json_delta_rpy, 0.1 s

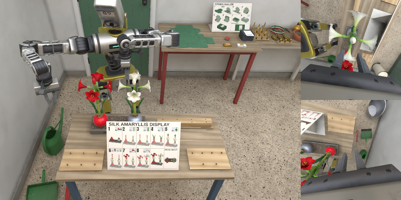R 416 -424 417, 0 0 -100, 6 -100 0, 24. L 361 -9 456, 0 5 -100, 96 -29 -1, 37. Base. Camera 1397 -250 1254, -68 25 -68, 32 95 3

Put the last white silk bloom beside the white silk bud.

{"left": {"position": {"x": 2.4, "y": 2.4, "z": 23.2}, "rotation": {"roll": -0.7, "pitch": 0.0, "yaw": 0.6}}}
